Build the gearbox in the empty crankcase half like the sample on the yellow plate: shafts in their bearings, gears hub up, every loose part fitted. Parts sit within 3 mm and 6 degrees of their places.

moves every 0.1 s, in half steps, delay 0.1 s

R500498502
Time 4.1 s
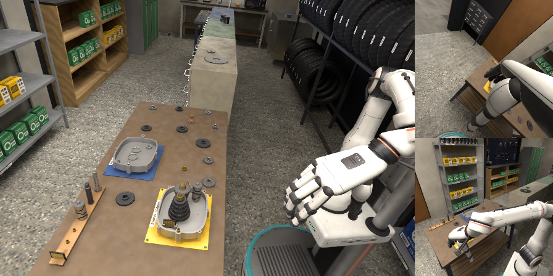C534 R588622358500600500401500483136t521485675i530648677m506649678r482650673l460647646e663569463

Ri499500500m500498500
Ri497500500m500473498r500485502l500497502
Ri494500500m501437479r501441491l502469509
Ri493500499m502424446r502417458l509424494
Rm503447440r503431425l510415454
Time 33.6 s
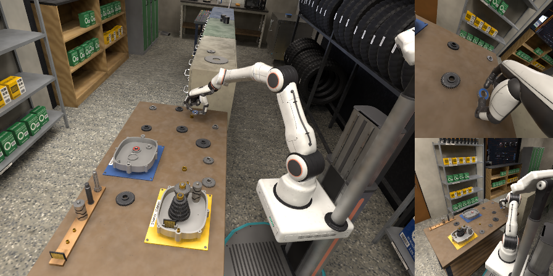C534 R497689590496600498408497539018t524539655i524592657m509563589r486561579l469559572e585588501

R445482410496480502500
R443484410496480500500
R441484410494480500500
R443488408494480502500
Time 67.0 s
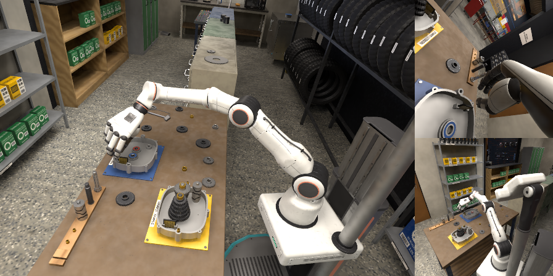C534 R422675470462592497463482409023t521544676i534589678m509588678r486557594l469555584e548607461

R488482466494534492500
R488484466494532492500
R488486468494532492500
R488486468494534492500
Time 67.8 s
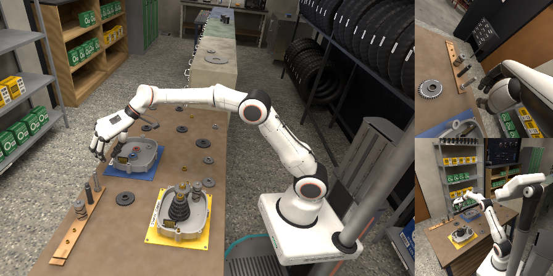C534 R416670456477597503421483441023t521544676i534589678m509588678r486557594l469555584e553596449

R486492468496534490500
R486492468494532492500
R486492470494532492500
R488492470496532492500
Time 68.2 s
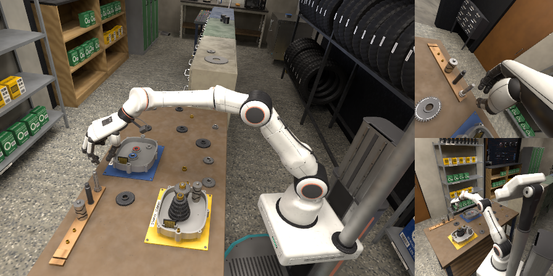C534 R413669450486599502408488464023t521544676i534589678m509588678r486557594l469555584e552596444

R486494468496532492500
R486494468496534492500
R486500472496534490500
R488502474496530492500
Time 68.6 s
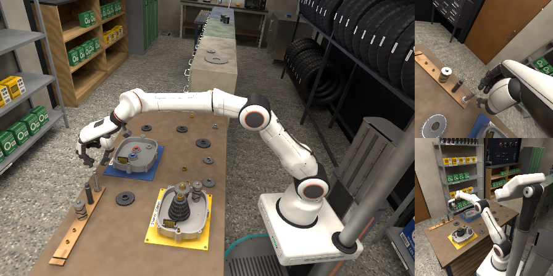C534 R410669443494600500401494489023t521544676i534589678m509588678r486557594l469555584e549598439

R492502484498518496500
hold
R502498500502500500500
hold
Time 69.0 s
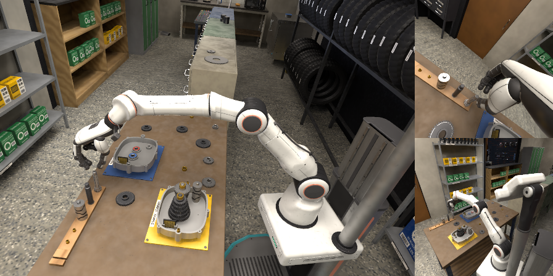C534 R409669441496600499400496497023t521544676i534589678m509588678r486557594l469555584e548599437

hold
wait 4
R502500502
hold
hold
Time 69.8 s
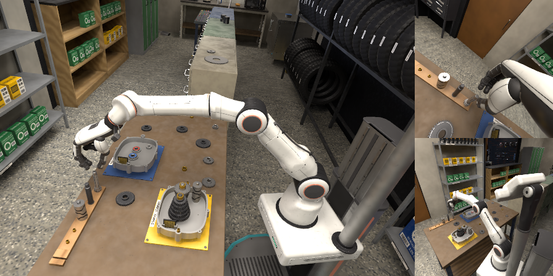C534 R409669441496600500400496497023t521544676i534589678m509588678r486557594l469555584e548599437

hold
R502520498
R502542498
R502556498
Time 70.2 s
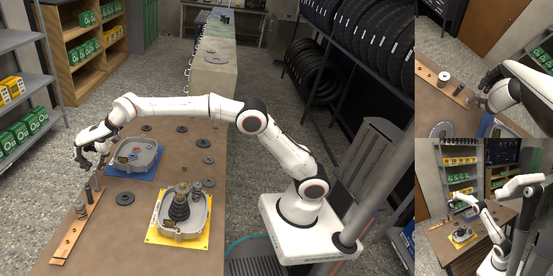C534 R409674441496600500400496497023t521544676i534589678m509588678r486557594l469555584e547600437

R500554498
R502546500
R502540500
R502528500
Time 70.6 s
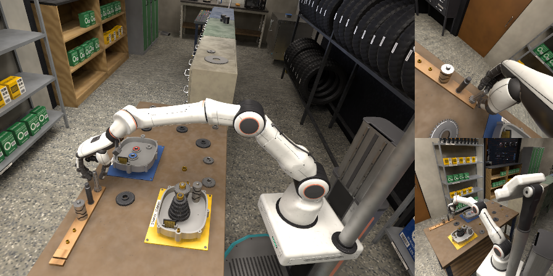C534 R409685441496600500400496497023t521544676i534589678m509588678r486557594l469555584e546601437

R502522500
R502508500
hold
hold
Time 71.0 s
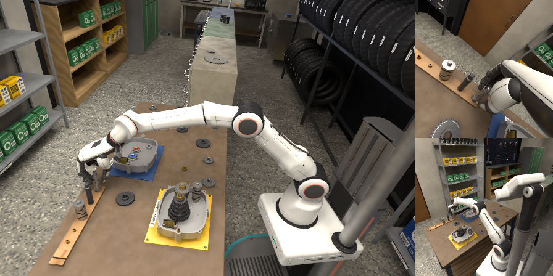C534 R409688441496600500400496497023t521544676i534589678m509588678r486557594l469555584e545602437

R502498500
Rt500502500i499498500m500497500
Rt500504500i499495500m500495500
Rt500504500m500495500
Rt500504500i500495500m500494500
Rt500504500i500495500m500494500
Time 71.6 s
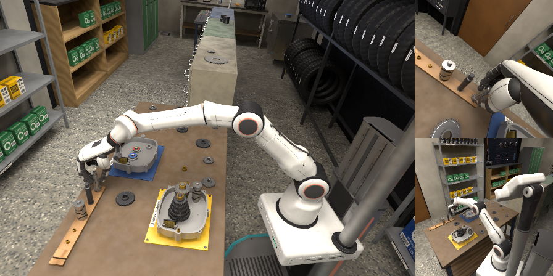C534 R409688441496600500400496497014t521548676i533584678m509583678r486557594l469555584e545602437

Rt500504500i500495500m500494500
Rt500499500i500495500m499500499
Rt501507498i500498499m499496498r500500499
Rt502515495i499495497m499493496r500500496l501501497
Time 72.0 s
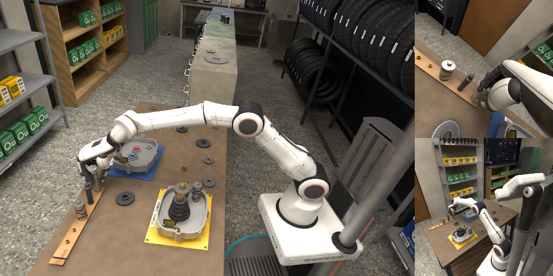C534 R409688441496600500400496497010t521549677i534579679m509580678r486557594l469555584e545602437

Rl501501496
Rt501513496r500500496
Ri498494498r500500496l501501496
Ri498493498m500494498r500500496
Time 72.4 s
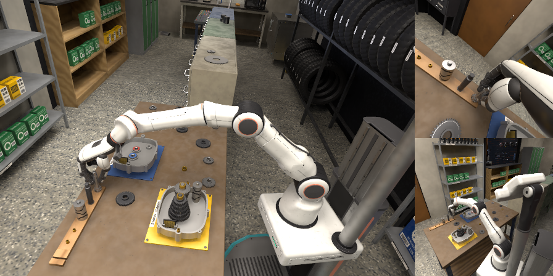C534 R409689441496600500400496497006t522552676i534580677m509578677r486557589l470556580e545602437

Rr500501496l501501497
Rr500501496l500501497
R502496500
R502488500r499501496l500501497
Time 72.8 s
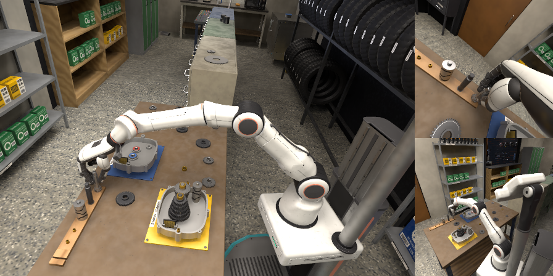C534 R409688441496600500400496497006t522552676i533580678m509578678r486558584l470558576e545602437

R502478500
R502468502t500513496r499501497l500501498
R504462504t500515495i498492497m500493497r500502498
R508456514t501517494i498491497m500492496
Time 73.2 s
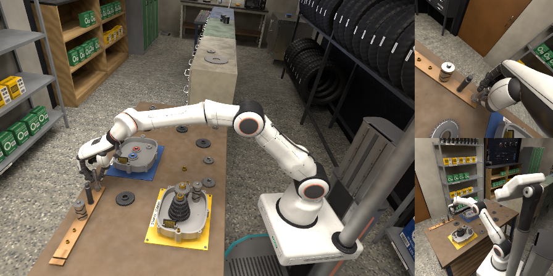C534 R409684441496600500400496497006t522552676i533580678m509578678r486559580l469559573e546601437

R512452526t501518494r500502499l500500499
R516452538i498490497
R520452548
R524456560
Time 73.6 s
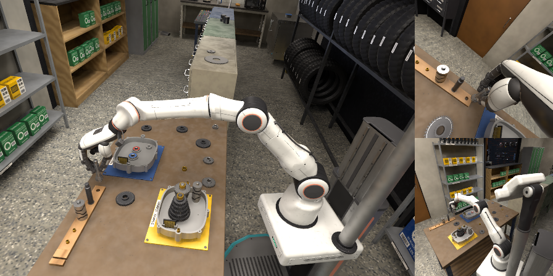C534 R411674447496600500400496497006t522552676i534580678m509578678r486561579l469559572e550597440

R526458570
R532464580
R536470588
R539480594
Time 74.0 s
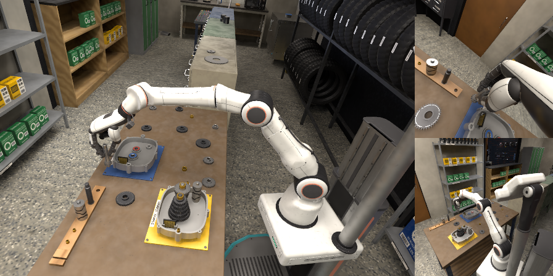C534 R417666463496600500400496497005t522552676i534580678m509578678r486561579l469559572e555593446

R539488598
R537500596
R539512598
R537526592
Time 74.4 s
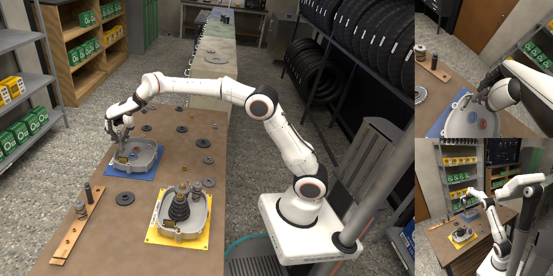C534 R425665485495600500400495497005t522552676i534580678m509578678r486561579l469559572e558593454

R534534588
R530538576
R526534562
R516520532
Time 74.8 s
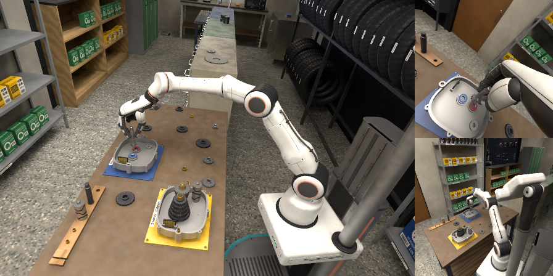C534 R432674504496600500400496497005t522552676i534580678m509578678r486561579l469559572e559595462

R506502508
hold
hold
R502496498t500517494i498490496
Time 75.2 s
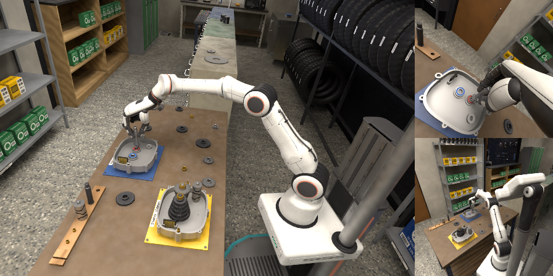C534 R433676507496600500400496497005t522552676i534580678m509578678r486561579l469559572e559596462

hold
hold
hold
hold
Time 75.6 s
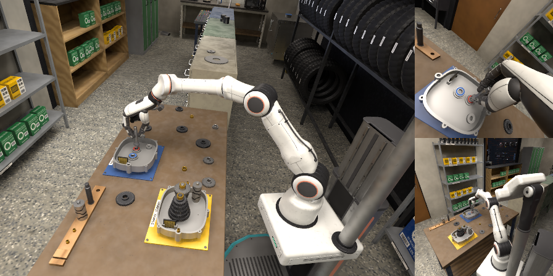C534 R433676507496600500400496497005t521552676i534579678m509578678r486561579l469559572e559596462

R502494496
hold
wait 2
R498504498496498500500
R496512498494498500500
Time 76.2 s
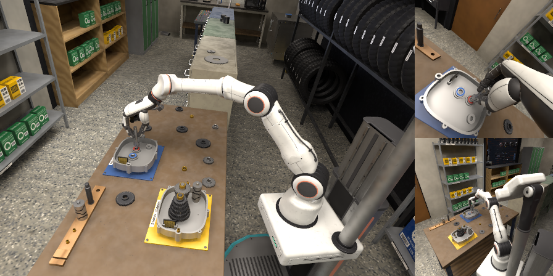C534 R433675506496600500400496497005t521552676i534579678m509578678r486561579l469559572e558596462

R498514498496500500500
R502510498
R502508498
R502512498
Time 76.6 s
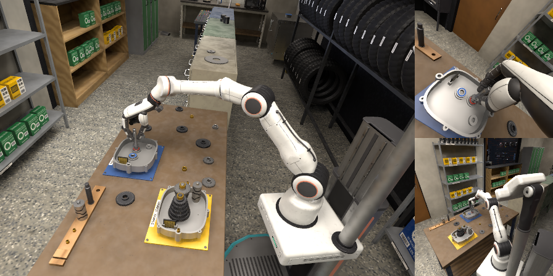C534 R432678506496600497400496496005t521552676i534579678m509578678r486561579l469559572e557598463

R502514498
R504516498
hold
hold
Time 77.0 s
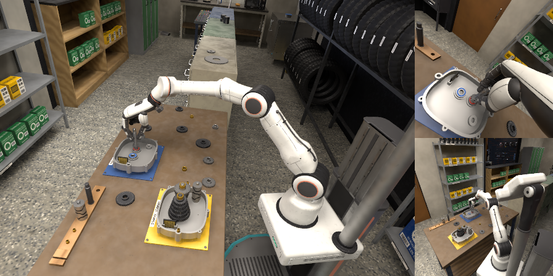C534 R432679506495600497400495496005t521552676i534579677m509578677r486561579l469559572e557598463

hold
R504508496
R504498496
R502488496
R502478498
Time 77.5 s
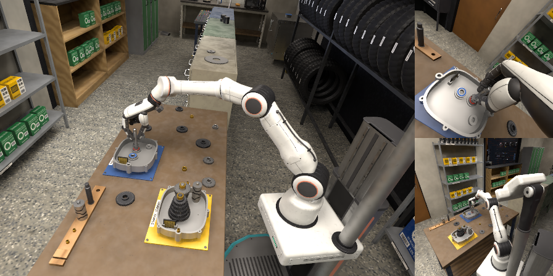C534 R432678506496600497400496496005t521552676i534579678m509578678r486561579l469559572e557598463

R504474498504500500500
R504480496506500500500
R502490494
R502496496
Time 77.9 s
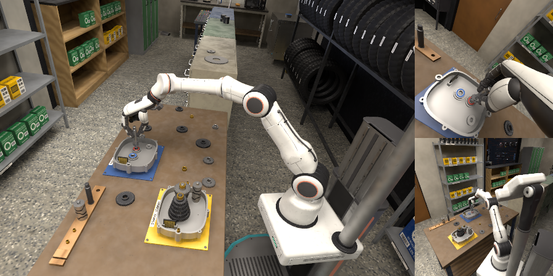C534 R433675505496600500400496496005t521552676i534579678m509578678r486561579l469559572e558596462

hold
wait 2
R502504500498500502500
R504514500
R504516500
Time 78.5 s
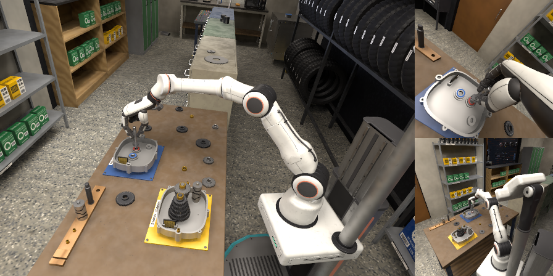C534 R433677506496600499400496496005t521552676i534579678m509578678r486561579l469559572e558596462

R502510498
R500504500
R500502502
R502502504
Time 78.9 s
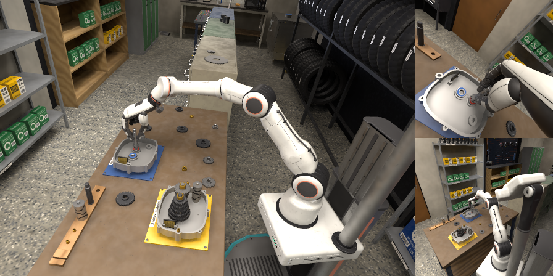C534 R432678506496600499400496496005t521552676i534579678m509578678r486561579l469559572e557597463

R504502502
R506502500
R506504496
hold
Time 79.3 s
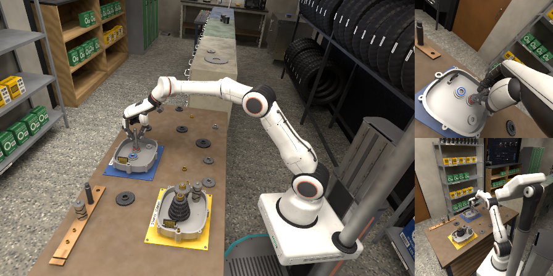C534 R433678506495600499400495496005t521552676i534579678m509578678r486561579l469559572e558597463

R502506498
R502508498
R502508498
hold
Rm499493497
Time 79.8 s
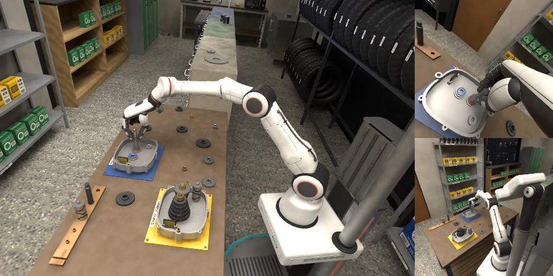C534 R432679506495600499400495496005t521552676i534579678m509578678r486561579l469559572e558597463

hold
hold
R504500498
R504494498
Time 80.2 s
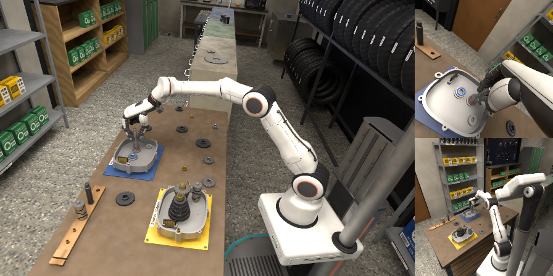C534 R433678506495600499400495496005t520552676i534579678m509578678r486561579l469559572e558597463

R502486498
R502478498
R502476498
R502482496502500500500
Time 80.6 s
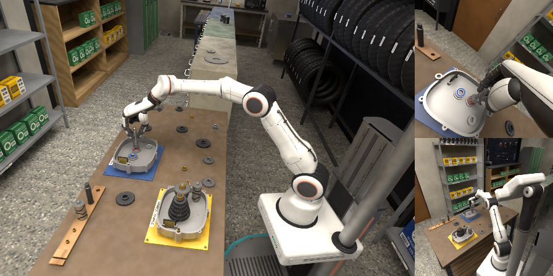C534 R433676506496600499400495496005t520552676i534579678m509578678r486561579l469559572e558596463

Rt502517495i497490496
hold
hold
hold
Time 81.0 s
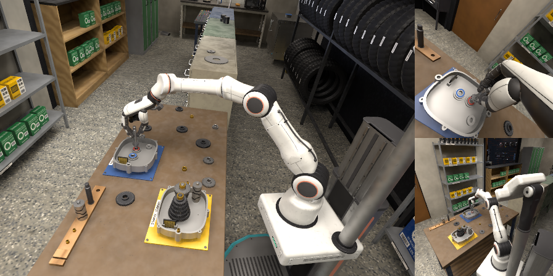C534 R432675506496600499400496496005t521552676i533580678m509578678r486561579l469559572e558596462

hold
R504504500502500498500
R504512502
R502514502
R502512500
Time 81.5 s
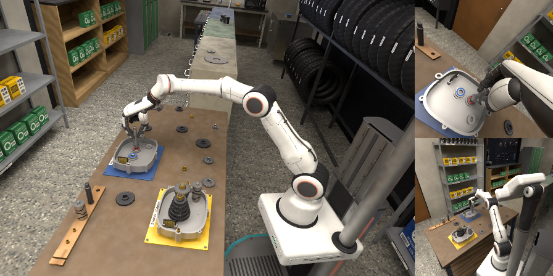C534 R433677506497600500400497496005t521552676i533580678m509578678r486561579l469559572e557597462

R504506496
R506500494
R502496494
hold
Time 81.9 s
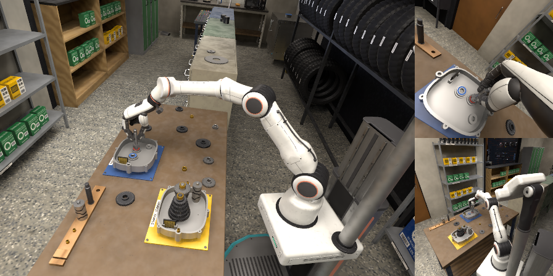C534 R433679506497600500400497496005t521552676i533580678m509578678r486561579l469559572e558597462

R498498498
R498498500
R502500500
R504500498
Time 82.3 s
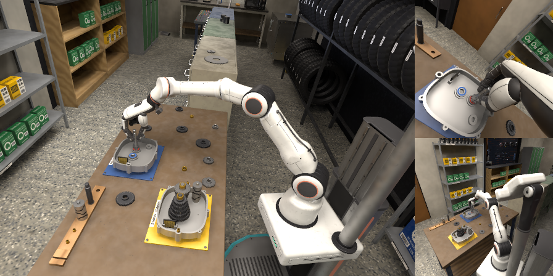C534 R432679506497600500400497496005t521552676i533580678m509578678r486561579l469559572e557597462

R504498498
hold
hold
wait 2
R502500498
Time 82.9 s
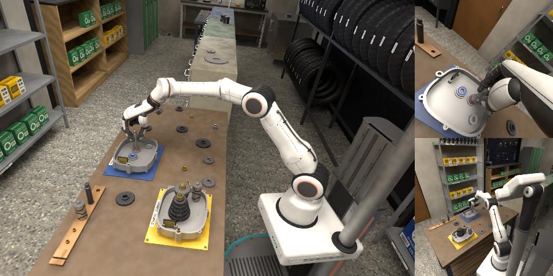C534 R433680506497600500400497496005t521552676i533580678m509578678r486561579l469559572e557597462

R502504498
R504504498
hold
hold
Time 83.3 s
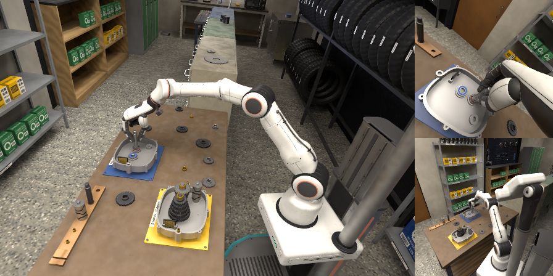C534 R433681506497600500400497496005t521552676i533580678m509578678r486561579l469559572e557597462

hold
hold
hold
R502498500
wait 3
R502500498t501509497i499494498m500497499
Rt500499500i500499500m500499500
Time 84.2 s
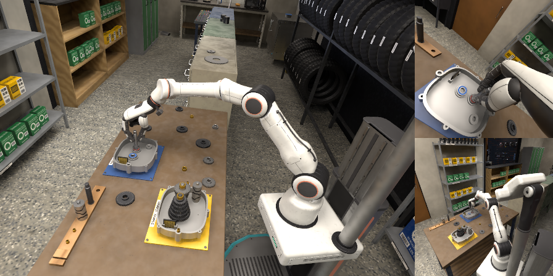C534 R433681506497600500400497496005t521552676i533580678m509578678r486561579l469559572e557597462

Ri500501500m500501500
Rt500499500i500502500m500502500
Rt500499500i500503500m500503500
Rt500498500i500503500m500503500
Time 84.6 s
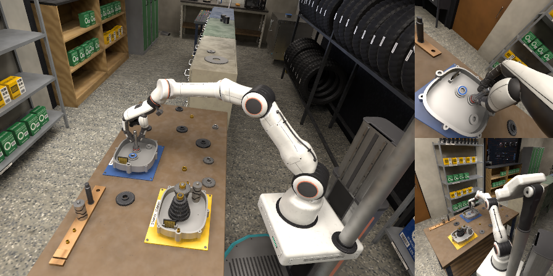C534 R433681506497600500400497496010t521550676i533582678m509580678r486561579l469559572e557597462

Rt500492500i500508500m500511500r500500504l501498504
Rt501494500i500506500m500509500r500498505
Rr500497510l501497508
Ri500501500l500499505
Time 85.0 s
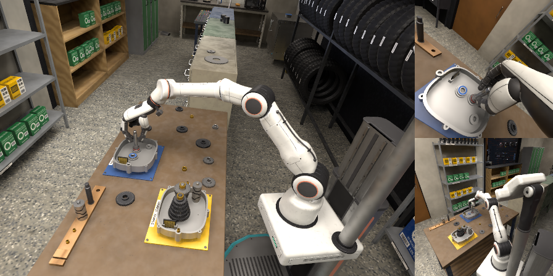C534 R433681506497600500400497496025t521543676i533589678m509590678r486559584l469557576e557597462

Rr500500505l500499503
R502496500r500500503l501500502
R502490500r500500503l501500502
R504480498l501500502
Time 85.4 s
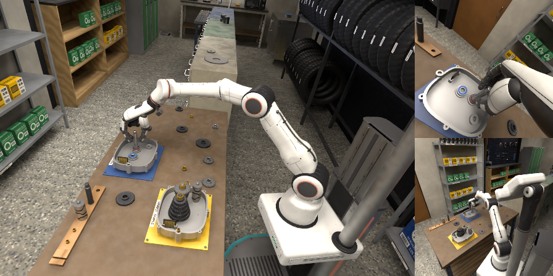C534 R433681506497600500400497496026t521543676i533589678m509590678r486558591l470556581e557597463

R504464498r500499502l500500503
R502452498
R502444498r500500501
R500434496
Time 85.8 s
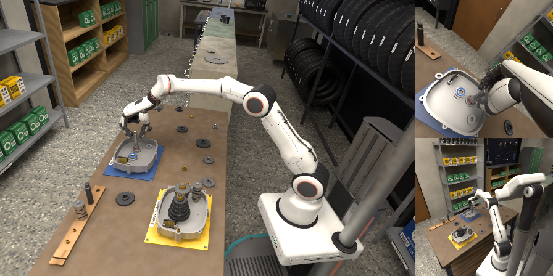C534 R433673506497600500400497496026t521543676i533589678m509590678r486557594l469556584e558596462

R494436476
R486452442
R478474414
R475488404
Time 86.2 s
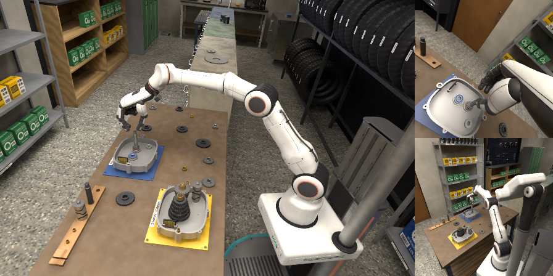C534 R430662497497600500400497496026t521543676i533589678m509590678r486557594l469556585e559593457

R475496402
R473500404
R473504402
R473506404
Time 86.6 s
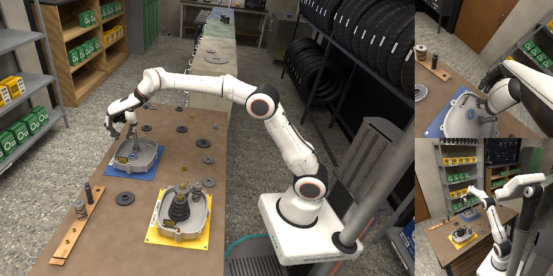C534 R423662476497600500400497496026t521543676i533589678m509590678r486557594l469556585e557592449

R473506404
R473508402
R473510404
R473512404
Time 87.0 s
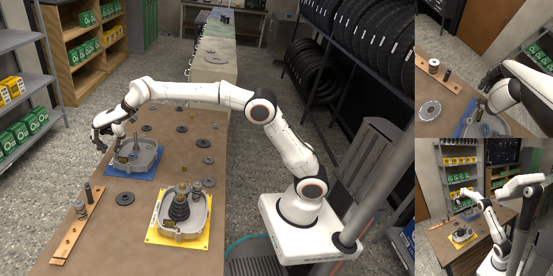C534 R417664455497600500400497496026t521543676i533589678m509590678r486557594l469556585e554593441

R473514404500500502500
R473512406
R476512412
R478510424
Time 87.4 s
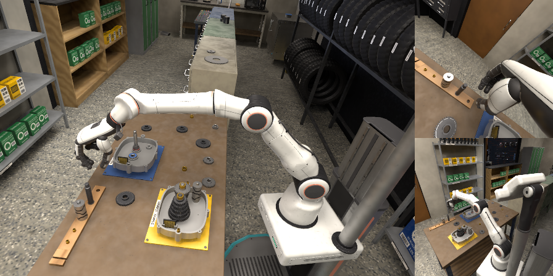C534 R411667433497600500400497496026t521543676i533589678m509590678r486557594l469556585e549598433

R486508448
R496502478
hold
R502496502498500502500
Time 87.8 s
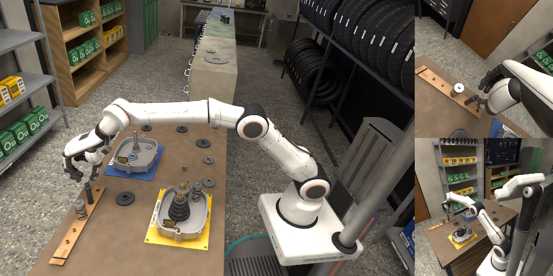C534 R408669424497600500400497496026t521543676i533589678m509590678r486557594l469556585e547600430

hold
hold
hold
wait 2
R502498502
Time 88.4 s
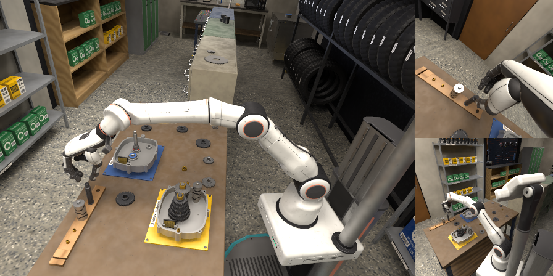C534 R408669424496600500400496496026t521543676i533589678m509590678r486557594l469556585e547599431

hold
hold
hold
R502514500
R502532500
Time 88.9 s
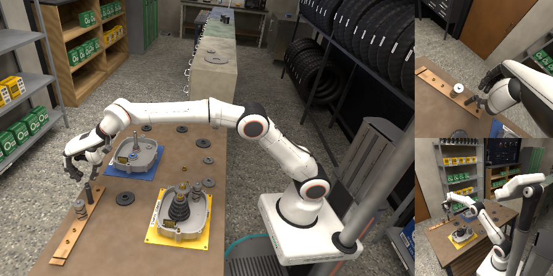C534 R408670424496600500400496496026t521543676i533589678m509590678r486557594l469556585e547600431

R502546500
R502548500
R502546502
R502540502
